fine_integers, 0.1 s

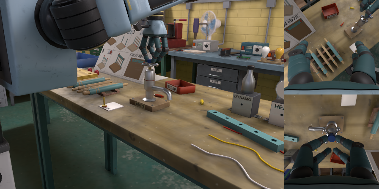R 465 -40 1036, 0 0 -100, 3 100 0, 14, tips 19 -15 131, 19 16 131, -19 11 130, -19 -8 130. L 415 209 1115, 46 -36 -81, -62 -79 0, 112, tips 19 66 131, 19 -66 131, -19 -66 131, -19 66 131. Base. Camera -170 -652 1174, 65 69 -30, 73 -68 1
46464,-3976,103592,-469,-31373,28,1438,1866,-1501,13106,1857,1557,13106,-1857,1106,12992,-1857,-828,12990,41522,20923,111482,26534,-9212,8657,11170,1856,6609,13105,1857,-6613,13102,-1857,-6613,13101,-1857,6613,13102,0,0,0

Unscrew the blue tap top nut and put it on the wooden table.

46491,-3896,103640,-332,-31451,22,0,1865,-567,12696,1857,157,12606,-1857,216,12568,-1857,99,12513,41512,20926,111487,26534,-9212,8655,11170,1856,6612,13103,1857,-6616,13100,-1857,-6616,13100,-1857,6616,13100,-4,-1,0
